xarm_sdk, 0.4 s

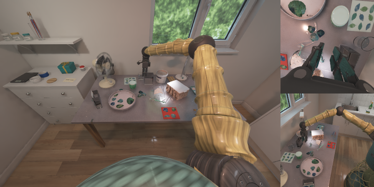R 924 -441 967, 2 3 -100, 87 -50 0, 30. Base. Head -24 42. Camera 127 -35 1488, 68 -30 -67, -41 -91 0
arm.set_servo_cartesian([923.8, -441.2, 967.2, -179.9, -1.8, 59.9])
arm.set_gripper_position(229)
base.move(0.0, 0.0, 0.0)
head.move(-24.0, 41.9)

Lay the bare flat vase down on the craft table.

arm.set_servo_cartesian([981.7, -533.7, 943.1, -180.1, -0.7, 64.1])
base.move(0.1, 0.0, 0.0)
